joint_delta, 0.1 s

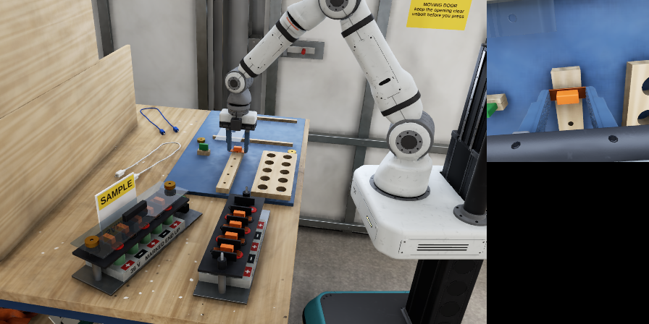R joints 24 29 109 0 41 -103, 517 -208 45, 0 0 -100, -98 20 0, 44. Torso joints 441. Camera 550 1066 667, -4 -88 -47, -100 3 2

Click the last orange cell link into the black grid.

R501500500500499499460
